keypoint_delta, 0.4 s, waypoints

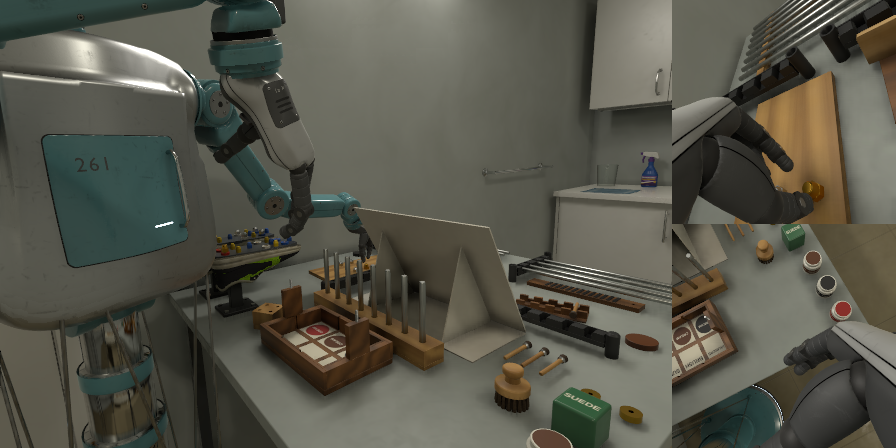R -93 37 444, -49 65 58, 69 70 -21, 96, tips 15 -12 123, 21 106 124, 4 106 125. L 88 360 1284, 0 100 0, -45 0 -89, 14, tips 15 -26 125, 15 -68 126, 6 -43 74. Base. Camera 416, -1 18 98, 100 4 0

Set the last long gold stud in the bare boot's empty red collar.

R500500500t500500500i500500500 L501530499501500504497500496t500499500i500501500m500500499
